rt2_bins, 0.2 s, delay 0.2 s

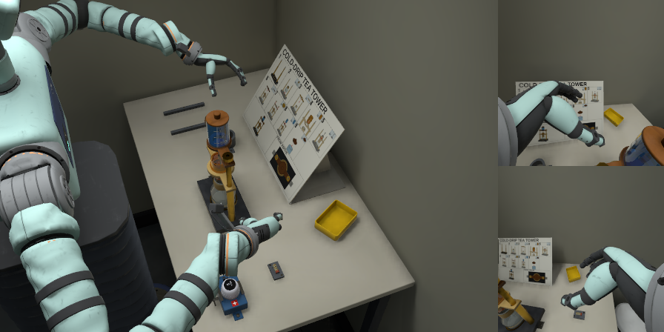R 414 -243 1095, 14 75 -65, 98 -18 0, 40, tips 13 3 104, 13 76 105, 5 36 62. L 483 171 1119, 14 -75 -65, -98 -18 0, 77, tips 13 5 104, 18 -84 105, 3 -84 105. Base. Camera 171 -863 2012, 22 63 -75, 94 -35 -1

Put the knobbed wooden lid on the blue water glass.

1 128 128 128 128 128 128 127 128 128 128 128 128 128 128 128 128 128 128 128 128 128 128 12 128 128 128 128 128 128 128 128 128 128 128 128
